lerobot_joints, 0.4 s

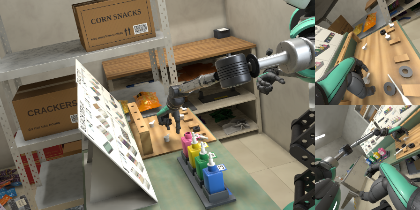R joints -27 12 -2 139 95 -79 15, 197 -5 183, -59 80 -1, 80 59 -1, 51, tips 15 14 124, 24 80 126, 6 80 125, -10 40 66, -21 39 60. L joints 99 40 -114 82 85 -32 14, 615 142 55, 1 1 -100, -84 55 0, 32, tips 15 -14 124, 16 -79 126, 6 -44 73, -10 -41 64, -22 -40 58. Torso joints 254. Base. Camera 68 1492 707, 38 -86 -34, -92 -34 -17
{"right_j1.pos": -27.2, "right_j2.pos": 11.8, "right_j3.pos": -2.1, "right_j4.pos": 139.2, "right_j5.pos": 95.3, "right_j6.pos": -79.3, "right_j7.pos": 14.7, "right_grip.pos": 53, "right_thumb_x.pos": 15.1, "right_thumb_y.pos": 13.8, "right_thumb_z.pos": 124.5, "right_index_x.pos": 23.7, "right_index_y.pos": 79.8, "right_index_z.pos": 125.6, "right_middle_x.pos": 6.4, "right_middle_y.pos": 80.0, "right_middle_z.pos": 125.4, "right_ring_x.pos": -9.7, "right_ring_y.pos": 39.9, "right_ring_z.pos": 66.1, "right_little_x.pos": -21.5, "right_little_y.pos": 38.9, "right_little_z.pos": 59.6, "left_j1.pos": 98.6, "left_j2.pos": 39.9, "left_j3.pos": -113.6, "left_j4.pos": 82.0, "left_j5.pos": 85.4, "left_j6.pos": -31.7, "left_j7.pos": 13.9, "left_grip.pos": 33, "left_thumb_x.pos": 15.4, "left_thumb_y.pos": -14.4, "left_thumb_z.pos": 124.1, "left_index_x.pos": 15.5, "left_index_y.pos": -79.2, "left_index_z.pos": 125.5, "left_middle_x.pos": 5.9, "left_middle_y.pos": -43.6, "left_middle_z.pos": 72.8, "left_ring_x.pos": -10.0, "left_ring_y.pos": -40.6, "left_ring_z.pos": 63.8, "left_little_x.pos": -21.7, "left_little_y.pos": -39.7, "left_little_z.pos": 57.7, "t1.pos": 254.1, "forward.pos": 0.0, "left.pos": 0.0, "turn_left.pos": 0.0}

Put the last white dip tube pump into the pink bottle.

{"right_j1.pos": -27.2, "right_j2.pos": 11.8, "right_j3.pos": -2.2, "right_j4.pos": 139.2, "right_j5.pos": 95.2, "right_j6.pos": -79.3, "right_j7.pos": 14.7, "right_grip.pos": 53, "right_thumb_x.pos": 15.4, "right_thumb_y.pos": 13.4, "right_thumb_z.pos": 124.5, "right_index_x.pos": 23.7, "right_index_y.pos": 80.0, "right_index_z.pos": 125.6, "right_middle_x.pos": 5.9, "right_middle_y.pos": 79.4, "right_middle_z.pos": 125.4, "right_ring_x.pos": -9.7, "right_ring_y.pos": 40.0, "right_ring_z.pos": 66.1, "right_little_x.pos": -21.4, "right_little_y.pos": 39.2, "right_little_z.pos": 59.8, "left_j1.pos": 100.2, "left_j2.pos": 40.3, "left_j3.pos": -116.0, "left_j4.pos": 85.8, "left_j5.pos": 81.7, "left_j6.pos": -30.9, "left_j7.pos": 19.6, "left_grip.pos": 33, "left_thumb_x.pos": 15.5, "left_thumb_y.pos": -13.7, "left_thumb_z.pos": 124.1, "left_index_x.pos": 15.6, "left_index_y.pos": -79.3, "left_index_z.pos": 125.5, "left_middle_x.pos": 6.2, "left_middle_y.pos": -43.1, "left_middle_z.pos": 73.9, "left_ring_x.pos": -10.0, "left_ring_y.pos": -40.6, "left_ring_z.pos": 65.8, "left_little_x.pos": -21.3, "left_little_y.pos": -39.3, "left_little_z.pos": 58.5, "t1.pos": 253.8, "forward.pos": 0.0, "left.pos": 0.0, "turn_left.pos": 0.0}
